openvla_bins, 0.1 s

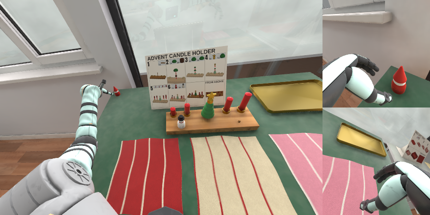R 587 139 250, 0 62 79, 62 -62 49, 54, tips 13 6 105, 18 73 106, 4 73 105. L -357 -100 817, 47 12 87, 82 32 -48, 53, tips 13 -7 105, 18 -73 105, 4 -72 105. Base. Head 36 34. Camera 513, -14 -70 -70

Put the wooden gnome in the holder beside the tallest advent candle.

128 128 128 128 128 128 172 128 128 128 128 128 128 128 128 128 130 129 132 128 128 128 167 128 128 128 128 128 128 128 128 128 128 128 128 128 128
